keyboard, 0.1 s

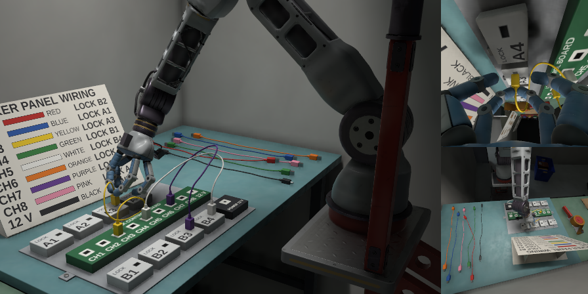R -240 484 1124, -35 85 -40, 77 1 -64, 46, tips 18 -30 130, 18 32 130, -18 12 147, -18 -7 145. Base. Camera 533, 0 31 95, 100 -1 0

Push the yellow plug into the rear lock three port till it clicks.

> f1 s1 x1 middle 0 -3 -2 ring 0 1 -1
